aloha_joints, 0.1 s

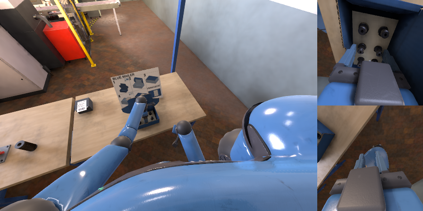R joints -5 -26 138 -9 -100 36, 306 -231 156, 21 -14 -97, -56 -83 0, 34. L joints -28 31 55 0 -87 120, 550 -37 60, 0 0 -100, 100 3 0, 80. Torso joints 767. Base. Head -17 56. Camera 98 -21 881, 53 -16 -83, -29 -96 0
[-0.492, 0.542, 0.968, 0.002, -1.512, 2.093, 0.85, -0.083, -0.461, 2.412, -0.157, -1.751, 0.636, 0.36, 0.767, 0.000, 0.000, 0.000, -0.299, 0.978]

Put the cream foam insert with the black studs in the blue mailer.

[-0.492, 0.544, 0.964, 0.002, -1.511, 2.093, 0.90, -0.082, -0.460, 2.411, -0.157, -1.751, 0.636, 0.36, 0.767, 0.000, 0.000, 0.000, -0.296, 0.978]
